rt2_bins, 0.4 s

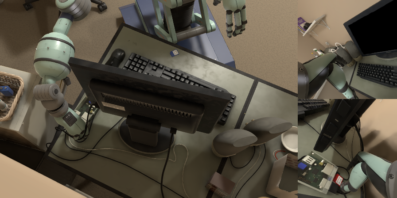R 598 -636 34, 0 -17 -99, 86 50 -9, 27, tips 15 17 124, 15 76 126, 6 44 74, -10 40 66. L 506 -91 329, 0 0 -100, -100 0 0, 96, tips 15 12 123, 21 -106 124, 4 -106 125, -13 -107 122. Camera 1006 -490 1240, -34 10 -94, 33 94 -2

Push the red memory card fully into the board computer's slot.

0 130 128 128 129 126 126 184 128 128 128 128 128 128 128 128 128 128 128 128 128 128 128 128 128 128 0 128 128 128 128 128 128 128 128 128 128 128 128
